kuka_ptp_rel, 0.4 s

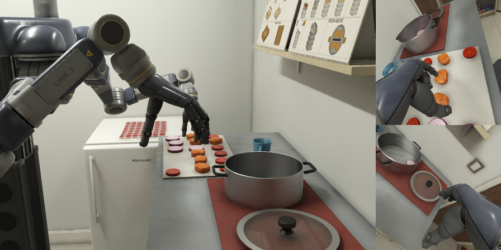R joints 94 76 -53 123 88 -92 14, 358 -332 272, 0 0 -100, 99 17 0, 96, tips 15 -12 123, 21 106 124, 4 106 125, -13 107 122, -28 104 102. L joints 75 56 -72 89 91 -91 -52, 420 294 93, -14 -8 -99, -45 89 -1, 50, tips 15 -2 124, 15 -91 125, 6 -43 74, -10 -40 66, -21 -39 59. Torso joints 654. Base. Camera 358 -1072 490, 4 97 -25, 100 -5 -2

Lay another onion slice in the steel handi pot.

R: PTP_REL {A1 -0.07, A2 0.00, A3 -0.07, A4 -0.07, A5 -0.07, A6 0.03, A7 0.00}
L: PTP_REL {A1 13.32, A2 -2.78, A3 0.39, A4 -2.01, A5 -1.41, A6 -4.45, A7 -8.19}
L: GRIP(50.1)
